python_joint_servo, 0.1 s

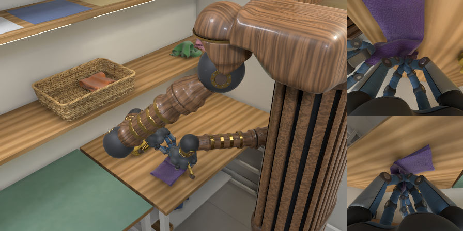R joints -38 -5 -16 99 -35 -89 33, 459 25 99, 48 -28 -83, 85 38 37, 3, tips 0 -12 178, 8 -2 180, 4 10 179, -12 1 182. L joints 37 49 -103 78 86 -61 -102, 558 -16 108, -26 -50 -83, 68 51 -52, 4, tips 0 11 178, 16 -2 181, -1 -12 179, -5 0 177. Torso joints 581. Base. Camera -402 918 1196, 59 -59 -55, -72 -69 -3
right.servo_j([-0.658, -0.089, -0.277, 1.721, -0.611, -1.557, 0.584])
right.gripper.move(0.003)
right.move_thumb(0.000, -0.012, 0.178)
right.move_index(0.008, -0.002, 0.180)
right.move_middle(0.004, 0.010, 0.179)
right.move_ring(-0.012, 0.001, 0.182)
left.servo_j([0.647, 0.851, -1.804, 1.355, 1.501, -1.067, -1.778])
left.gripper.move(0.004)
left.move_thumb(0.000, 0.011, 0.178)
left.move_index(0.016, -0.002, 0.181)
left.move_middle(-0.001, -0.012, 0.179)
left.move_ring(-0.005, 0.000, 0.177)
torso.move(0.581)
base.move(0.000, 0.000, 0.000)

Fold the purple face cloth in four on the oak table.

right.servo_j([-0.686, -0.005, -0.311, 1.601, -0.634, -1.646, 0.609])
right.gripper.move(0.000)
right.move_thumb(0.000, 0.017, 0.156)
right.move_index(-0.037, 0.000, 0.140)
right.move_middle(0.000, -0.033, 0.141)
right.move_ring(0.039, 0.000, 0.139)
left.servo_j([0.685, 0.837, -1.812, 1.335, 1.542, -1.052, -1.862])
left.gripper.move(0.001)
left.move_thumb(0.000, -0.019, 0.155)
left.move_index(-0.032, 0.000, 0.141)
left.move_middle(0.000, 0.031, 0.142)
left.move_ring(0.034, 0.000, 0.142)
